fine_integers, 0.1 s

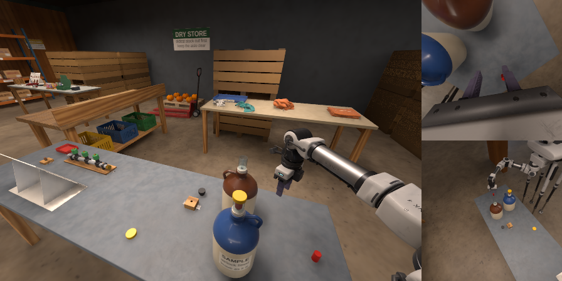R 784 -67 265, 1 0 -100, 86 -51 1, 45. Base. Camera 255 33 727, 82 32 -47, 36 -93 0
78427,-6653,26479,27177,15576,112,4471,0,0,0

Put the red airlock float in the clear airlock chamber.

76912,-11026,23229,27181,15580,75,4471,-1,5,0
